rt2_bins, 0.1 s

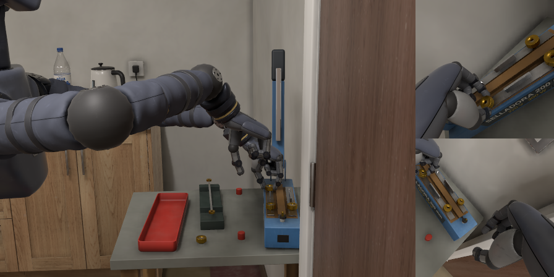R 596 -156 202, 0 1 -100, 98 20 0, 15, tips 15 26 124, 15 68 125, 7 43 74, -10 41 66, -21 39 60. L 698 64 78, 6 -2 -100, -96 28 -6, 5, tips 8 -33 123, 17 -61 125, 7 -44 69, -9 -40 61, -20 -39 55. Base. Camera 375 -1163 525, 12 96 -24, 99 -13 -2

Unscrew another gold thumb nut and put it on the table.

0 128 128 128 128 128 128 216 128 128 128 128 128 128 128 128 128 128 128 128 128 128 128 128 128 128 128 128 167 255 128 131 130 127 125 131 128 128 127 128 128 128 128 128 128 128 128 128
